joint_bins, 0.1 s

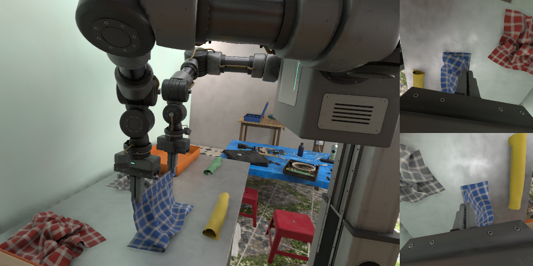R joints 93 7 -120 99 -60 -1 99, 474 -77 144, 0 0 -100, -99 14 0, 2. L joints 93 16 -121 97 -60 -1 72, 505 146 145, 0 -1 -100, 99 -14 0, 2. Torso joints 837. Base. Camera 275 643 452, 14 -97 -21, -98 -16 8

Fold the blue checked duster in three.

127 127 128 126 128 128 127 0 127 128 128 127 129 128 127 0 128 128 128 128
